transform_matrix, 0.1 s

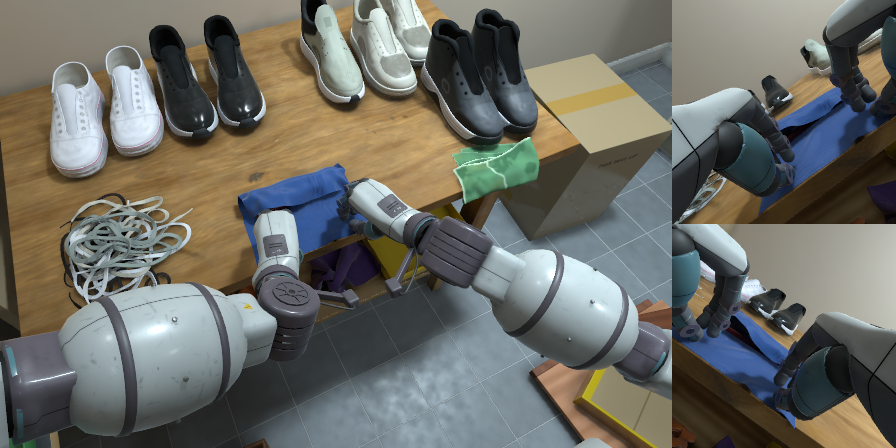R 592 -29 786, 47 10 -88, 86 16 48, 4, tips 22 46 153, 30 70 154, 6 71 154. L 599 114 785, 45 -9 -89, -87 17 -46, 2, tips 21 -47 152, 30 -70 154, 6 -70 155. Base. Camera 169 221 1495, 50 -25 -83, -43 -90 1
right matrix: -0.190 0.862 0.470 0.592 0.982 0.163 0.097 -0.029 0.007 0.480 -0.877 0.786; gripper: 0.004; thumb: 0.022 0.046 0.153; index: 0.030 0.070 0.154; middle: 0.006 0.071 0.154
left matrix: -0.193 -0.873 0.447 0.599 -0.981 0.172 -0.087 0.114 -0.001 -0.456 -0.890 0.785; gripper: 0.002; thumb: 0.021 -0.047 0.152; index: 0.030 -0.070 0.154; middle: 0.006 -0.070 0.155
base: 0.000 0.000 0.000

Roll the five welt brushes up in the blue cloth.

right matrix: -0.190 0.864 0.467 0.592 0.982 0.165 0.095 -0.029 0.006 0.476 -0.879 0.783; gripper: 0.012; thumb: 0.022 0.037 0.155; middle: 0.005 0.071 0.155
left matrix: -0.194 -0.877 0.440 0.597 -0.981 0.173 -0.087 0.115 0.000 -0.449 -0.894 0.781; gripper: 0.015; thumb: 0.021 -0.035 0.155
